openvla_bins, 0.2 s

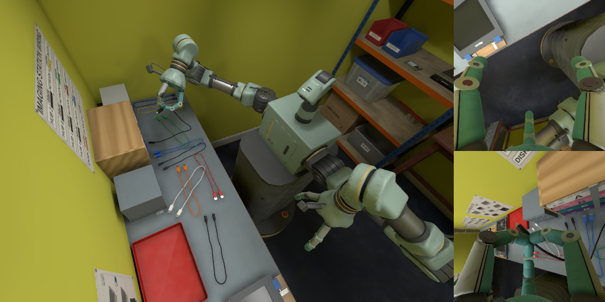R -238 -157 773, -36 93 5, 16 1 99, 2, tips 0 -8 130, 9 4 132, -8 3 132. L 263 203 604, -9 56 82, -50 -74 45, 142, tips 0 82 147, 71 -41 147, -71 -41 147. Base. Camera 1714, 9 -56 -82

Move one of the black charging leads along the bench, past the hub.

133 107 99 120 122 126 0 128 128 128 128 128 128 128 128 128 128 128 128 128 128 128 255 128 128 128 128 128 128 128 128 128 128 128 128
